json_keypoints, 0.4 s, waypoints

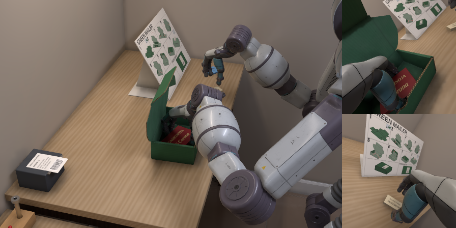R 586 -374 101, 2 -1 -100, 71 -71 2, 62, tips 21 17 153, 30 99 155, 5 99 154. L 637 -17 27, 0 -1 -100, -91 41 -1, 88, tips 22 -9 153, 29 -120 156, 6 -115 155. Base. Camera 326 1342 1028, 21 -81 -54, -97 -26 1
{"right": {"points": [583.4, -372.9, 221.3, 556.5, -345.3, 100.5, 614.5, -403.1, 102.2], "thumb": [21.3, 16.9, 153.4], "index": [29.7, 98.9, 154.7], "middle": [5.5, 99.3, 154.5]}, "left": {"points": [636.8, -15.5, 147.5, 587.7, 5.3, 27.2, 686.2, -38.5, 27.8], "thumb": [21.7, -9.2, 153.2], "index": [29.4, -119.7, 156.1], "middle": [6.1, -115.1, 154.5]}, "base": [0.0, 0.0, 0.000]}

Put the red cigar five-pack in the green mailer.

{"right": {"points": [583.9, -373.0, 221.2, 556.9, -345.3, 100.4, 615.0, -403.2, 102.0], "thumb": [21.4, 16.6, 153.4], "index": [29.7, 99.1, 154.7], "middle": [5.5, 99.5, 154.5]}, "left": {"points": [637.2, -15.4, 146.7, 584.6, 6.9, 26.5, 689.7, -39.8, 26.9], "thumb": [21.7, -5.5, 153.2], "index": [29.4, -123.7, 155.1], "middle": [6.2, -119.1, 154.6]}, "base": [-0.1, -0.1, 0.000]}
